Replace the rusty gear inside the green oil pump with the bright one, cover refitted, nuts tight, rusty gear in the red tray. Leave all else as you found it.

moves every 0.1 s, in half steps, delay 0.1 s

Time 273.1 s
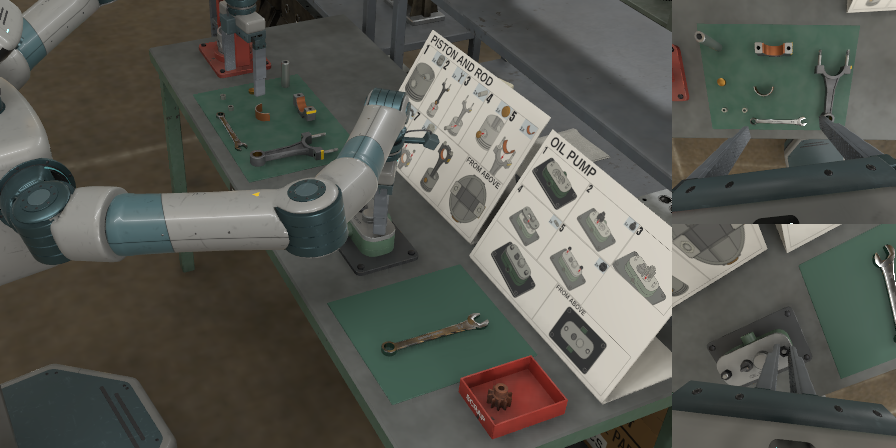C538 R528768598500600500475500403016e495702519 L454749708500600500555500416128e373697730

R499502498500640500500
R499502498500640500500
R499502498500640500500
R499502498500640500500e498490506
R497502497500640500500
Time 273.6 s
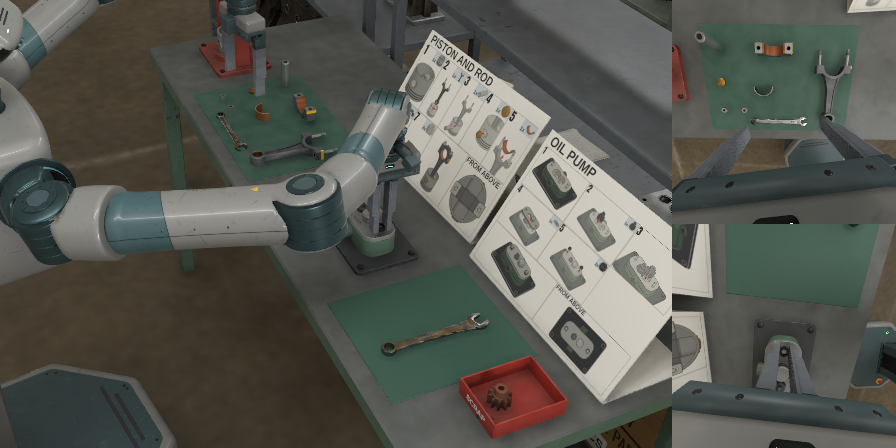C538 R528769598500600500404500473016e494700519 L454749708500600500555500416128e373697730

R497502497500640500500
R497500497500640500500
R497500497500640500500e498488506
R497500497500640500500
R497500497500640500500
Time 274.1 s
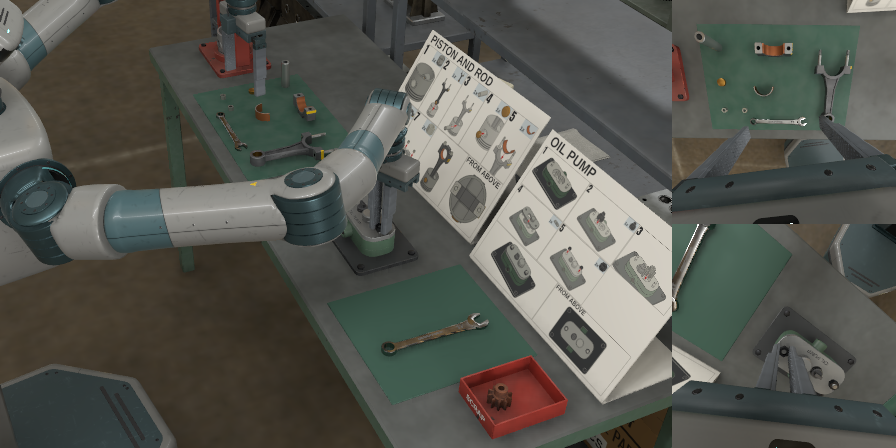C538 R528769598500600500428500569016e494697519 L454749708500600500555500416128e373697730

R497500497500640500500
R496500499500640500500e497484510
R496500499500640500500
R496500499500640500500
R496500499500640500500
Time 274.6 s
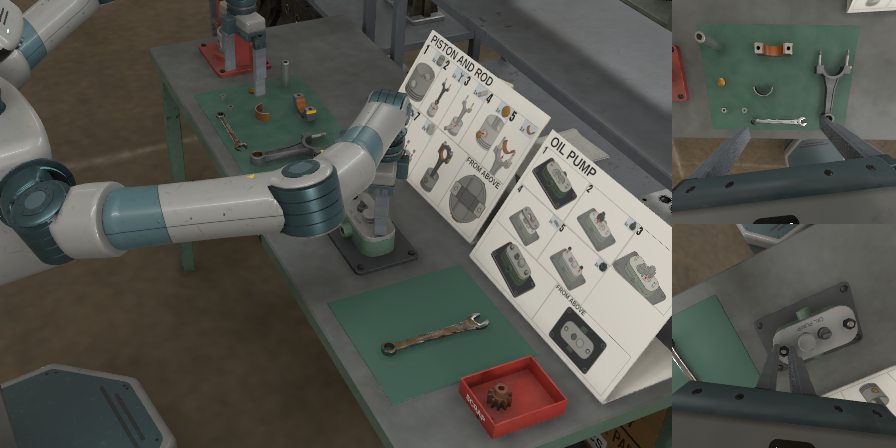C538 R528769598500600500524500597016e493693520 L454749708500600500555500416128e373697730

R496500499500640500500e497486510
R496500499500638500500
R496500499500636500500
R496500499500620500500
R496500499500598500500e497488510
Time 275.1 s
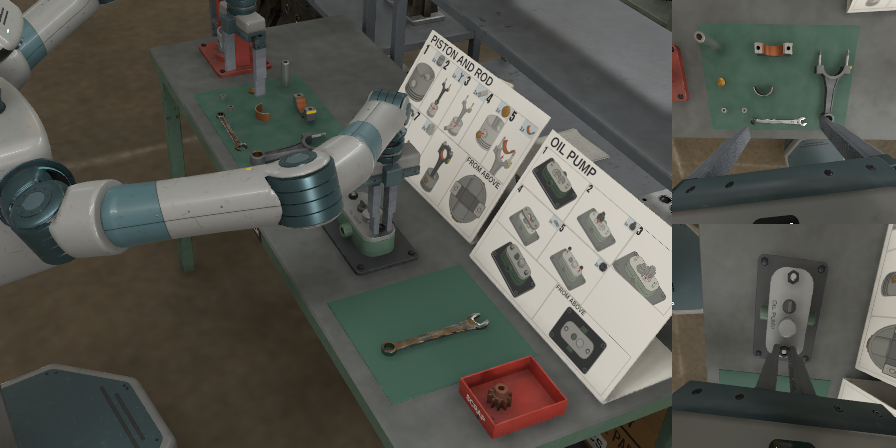C538 R528769598500600500598500521016e492690521 L454749708500600500555500416128e373697730

R498500499500562500500
hold
hold
hold
hold
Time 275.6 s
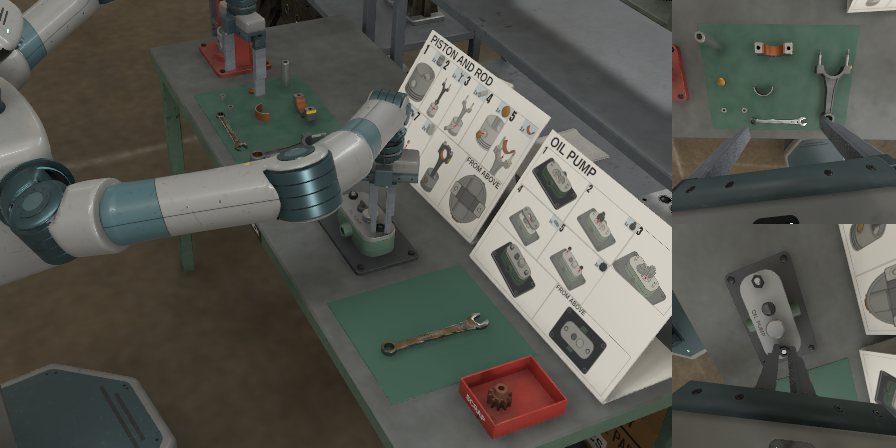C538 R528769598500600500600500493016e491688521 L454749708500600500555500416128e373697730

R498500499500500500510
R498500499500500500508
hold
hold
R498498499500474500500
R498498499500430500500
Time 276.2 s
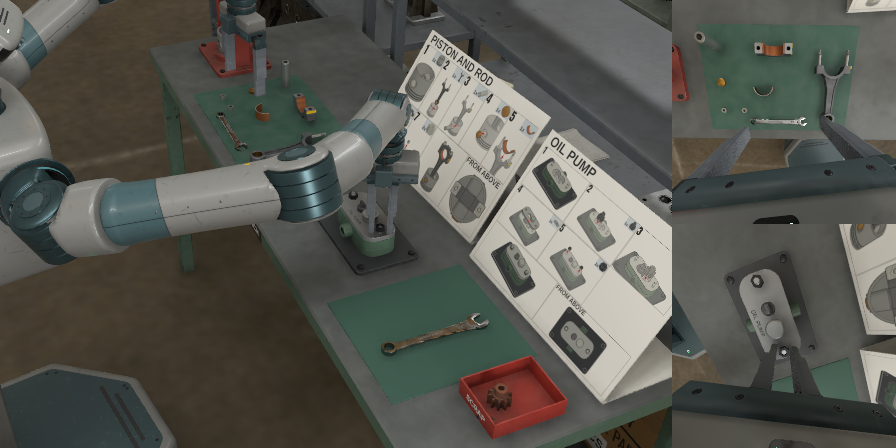C538 R528769598500600500600500493024e492688521 L454749708500600500555500416128e373697730

R498498499500390500500
R498498499500368500500e506518502
R496496499500362500500
R496498499500362500500
R498498499500362500500
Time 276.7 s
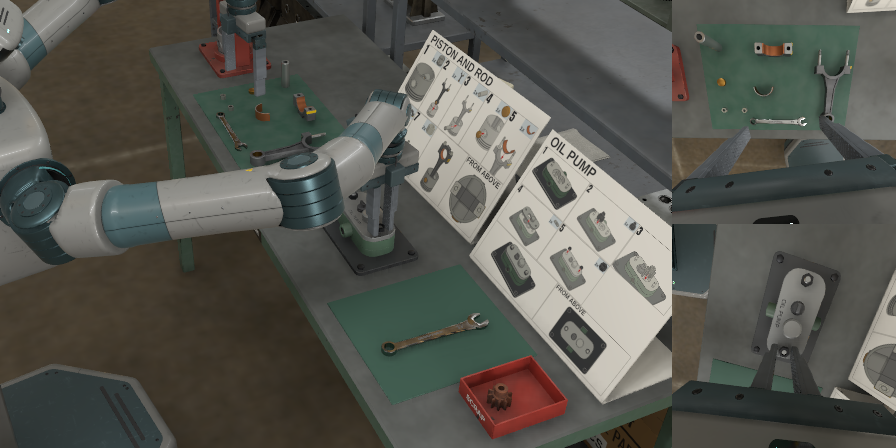C538 R528769598500600500571500570024e493692520 L454749708500600500555500416128e373697730

R498498499500362500500e505518503
R498498499500362500500
R498496501500362500500
R498498499500360500500
R498498499500360500500e503514503
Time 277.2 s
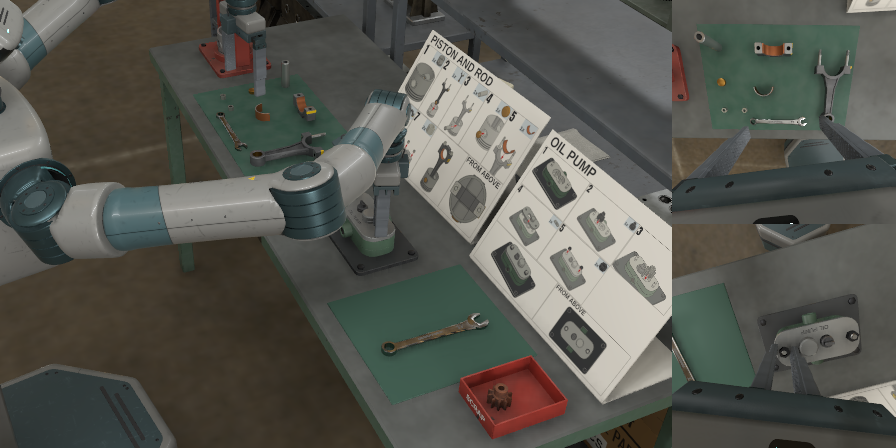C538 R528769598500600500486500599024e493695520 L454749708500600500555500416128e373697730

R498498499500362500500
R498496499500362500500
R498498499500362500500
R498498499500362500500e503510505
R498498499500362500500
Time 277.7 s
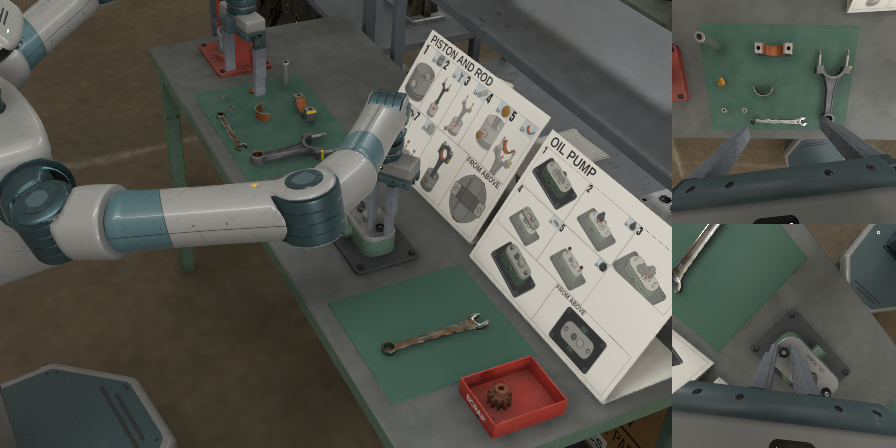C538 R528769598500600500404500528024e494698519 L454749708500600500555500416128e373697730

R498496499500362500500
R498498499500360500500
R498498499500360500500
R498498499500362500500e503512505
R498498499500362500500
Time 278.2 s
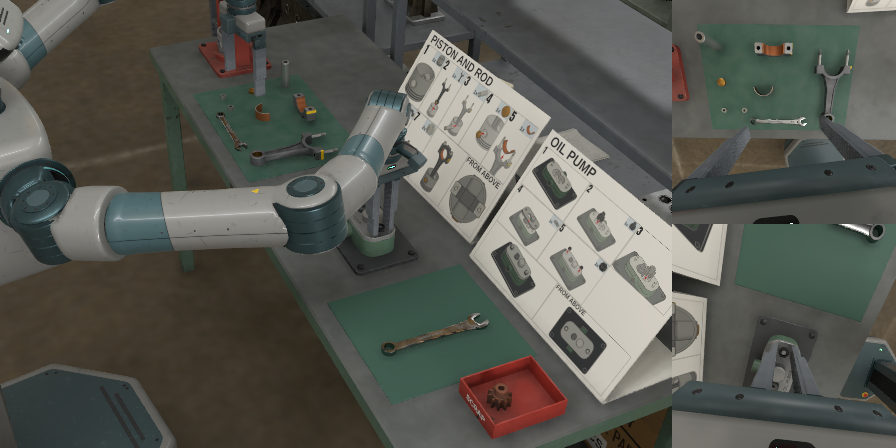C538 R528769598500600500421500439024e494701519 L454749708500600500555500416128e373697730

R498498499500362500500
R496498499498362499500
R496498499498372499500e502508507
R498496501500392500500
R498496501500424500500
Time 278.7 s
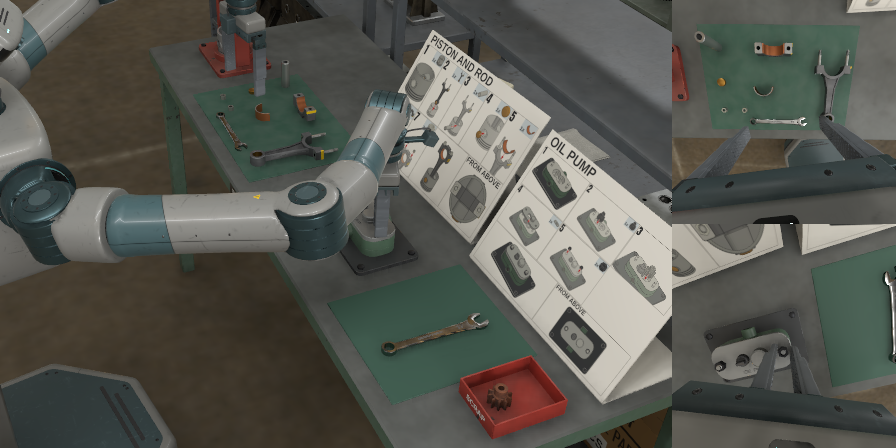C538 R528769597500600500511500401024e495703519 L454749708500600500555500416128e373697730

R498498501500458500500
hold
R498498499
R498498499500500500476
hold
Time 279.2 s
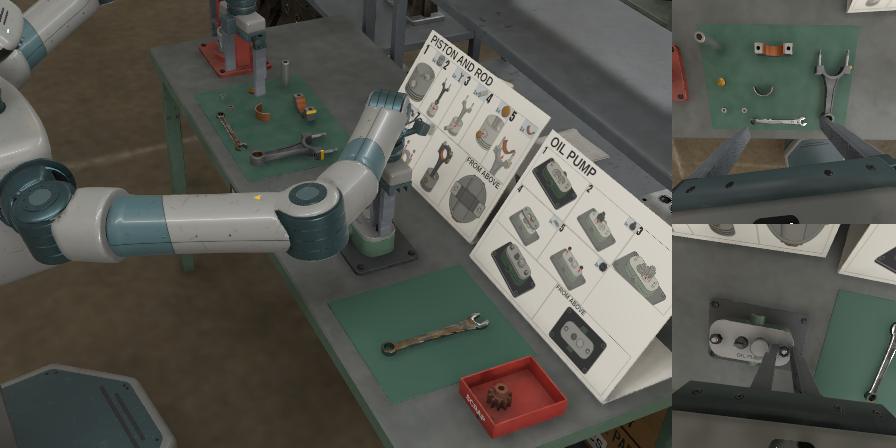C538 R528769598500600500544500410024e495703519 L454749708500600500555500416128e373697730

hold
hold
R498498499500524500500
R498498499500570500500
R498498499500610500500e500490508
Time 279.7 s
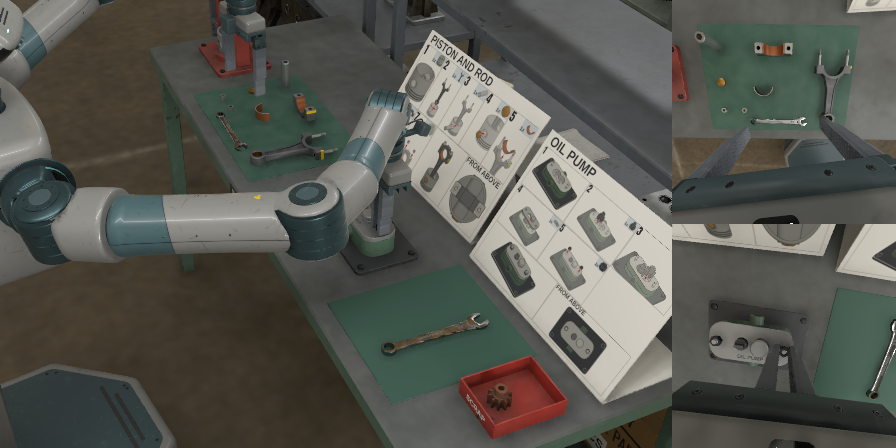C538 R528769598500600500531500405016e495703519 L454749708500600500555500416128e373697730

R498498499500632500500
R498498499500636500500
R498498499500638500500
R499498498500638500500e499492504
R499498498500638500500
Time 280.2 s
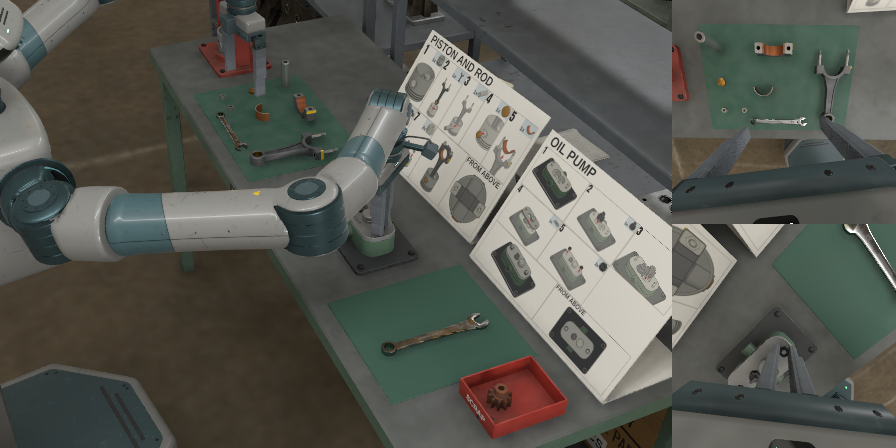C538 R528769598500600500444500417016e494701519 L454749708500600500555500416128e373697730

R499498498500638500500
R499498498500640500500e498488506
R497498497500640500500
R497498497498638499500
R497498497498638499500
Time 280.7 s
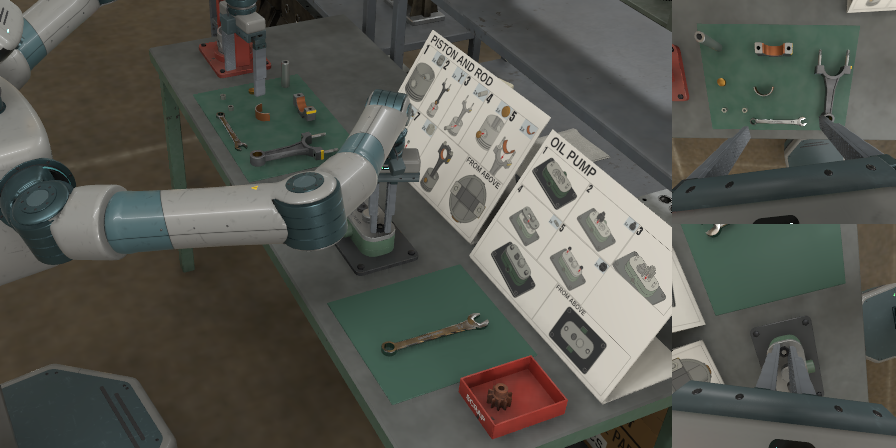C538 R528769598500600500401500517016e494698519 L454749709500600500555500416128e373697730

R496498499500638500500e499488510
R496498499500640500500
R497498497500638500500
R497498497500638500500
R497498497500638500500e499486512
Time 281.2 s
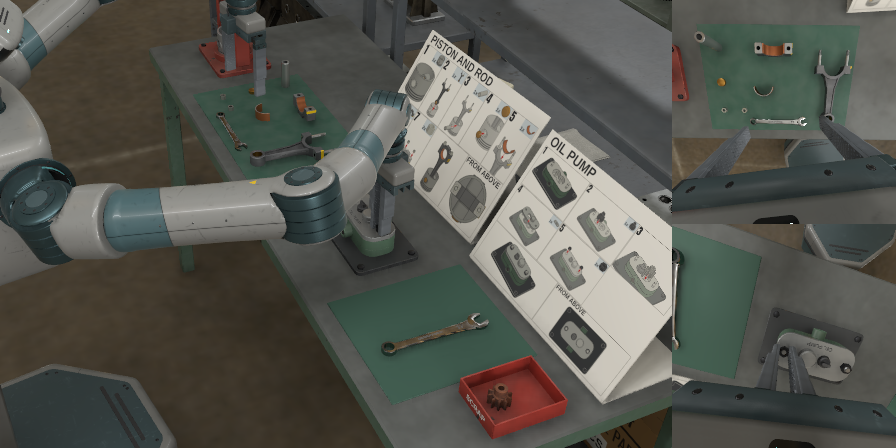C538 R528769598500600500464500593016e493696519 L454749708500600500555500416128e373697730

R496498499500640500500
R496498499500640500500
R496498499500638500500
R496498499500638500500e499486512
R496498499500638500500
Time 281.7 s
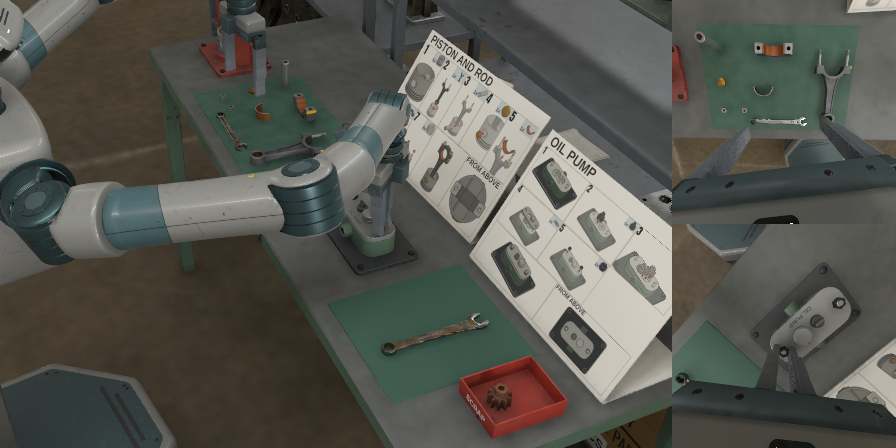C538 R528769598500600500554500584016e493693520 L454749708500600500555500416128e373697730

R496498499500638500500
R496498499500630500500e496482514
R496498499500616500500
R496498499500586500500
R496498499500550500500
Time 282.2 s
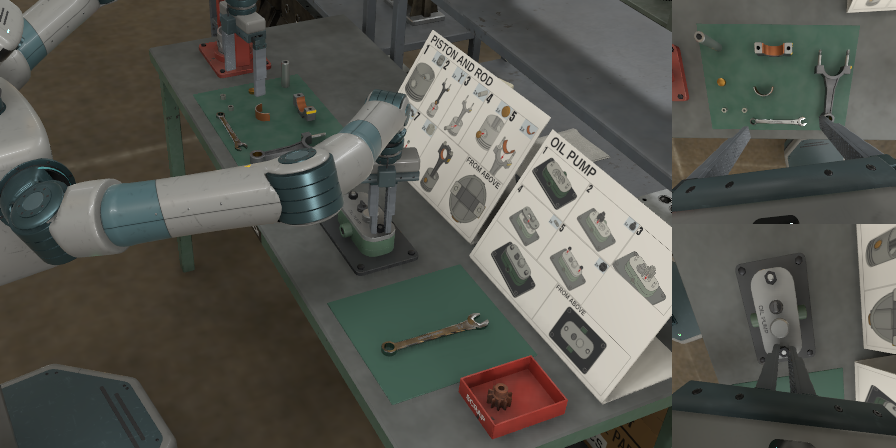C538 R528769598501600500600499503016e492689521 L454749708500600500555500416128e373697730

hold
hold
hold
hold
R498498499500498500510
R498498499500498500508
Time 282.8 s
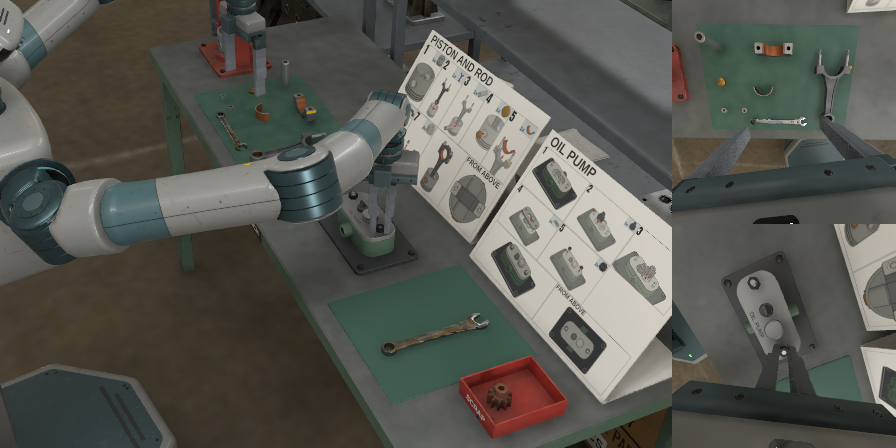C538 R528769598500600500599500488016e491688521 L454749708500600500555500416128e373697730

hold
hold
R498498499500476500500
R498498499500430500500
R498498499500390500500
